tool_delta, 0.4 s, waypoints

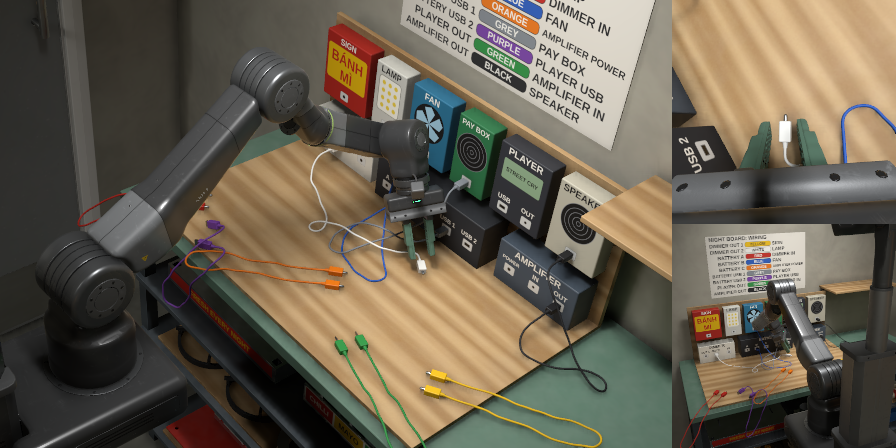R 263 1293 1540, 22 89 -40, -97 15 -20, 28. Base. Camera 1357, 5 63 78, 100 -7 0

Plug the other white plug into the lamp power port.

R489500528499500501500 B500500500
